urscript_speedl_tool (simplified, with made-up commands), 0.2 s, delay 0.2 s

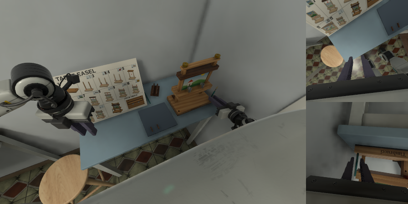R 378 569 465, -21 34 91, -97 0 -23, 22. L -248 425 180, 0 100 0, 100 0 1, 30. Base. Head -23 53. Camera 1352, 0 80 61, 100 0 0

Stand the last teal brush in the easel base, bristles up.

right: speedl(in_tool([-0.033, 0.112, -0.039, -0.38, 0.05, -0.37]), a=5)
right: rq_move(212)
left: speedl(in_tool([0.000, 0.000, 0.000, 0.00, 0.00, 0.00]), a=5)
left: rq_move(195)
set_base([0.000, 0.000, 0.00])
set_head([0.00, 0.00])
